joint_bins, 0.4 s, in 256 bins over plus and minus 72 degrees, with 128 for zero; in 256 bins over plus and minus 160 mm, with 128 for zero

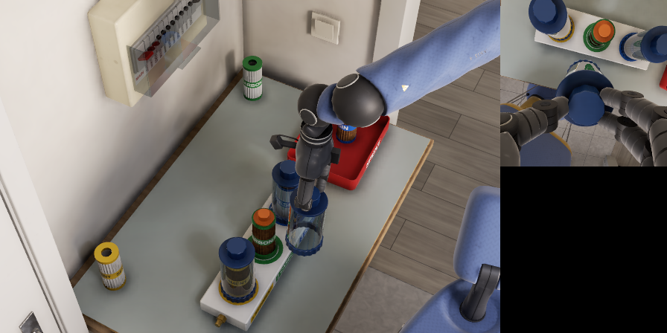R joints 155 20 -108 124 -56 52 -108, 458 36 1216, 2 0 -100, 63 -78 1, 32, tips 0 -27 176, 15 28 178, -15 27 178. Torso joints 561. Camera -287 648 2472, 54 -34 -77, -55 -84 -1

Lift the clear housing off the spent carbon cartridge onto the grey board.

116 126 128 141 134 109 152 28 128 128 128 128 128 128 128 128 128 127
